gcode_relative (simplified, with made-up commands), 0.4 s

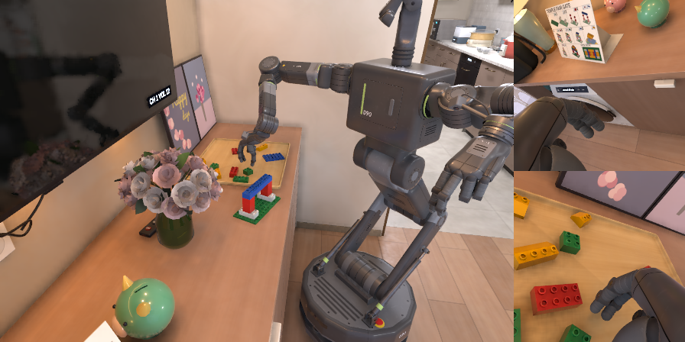R 346 -416 67, 0 0 -100, 18 -98 0, 45, tips 15 16 124, 24 76 126, 6 77 125, -10 40 66, -21 39 60. L 359 419 328, 0 0 -100, -100 0 0, 77, tips 15 0 124, 24 -93 126, 6 -93 125, -10 -40 66, -21 -39 60. Base. Camera 983 671 692, -47 -75 -47, -84 54 0

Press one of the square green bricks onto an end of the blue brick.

T1 G91 G1 X-1.1 Y0.9 Z-25.7 A0.0 B0.0 C0.0 S44.1
T1 M100 (thumb) 0.8 1.6 0.5
T1 M100 (index) 0.0 -2.1 0.0
T1 M100 (middle) 0.1 -1.5 0.6
T2 G91 G1 X0.0 Y0.0 Z0.0 A0.0 B0.0 C0.0 S77.2
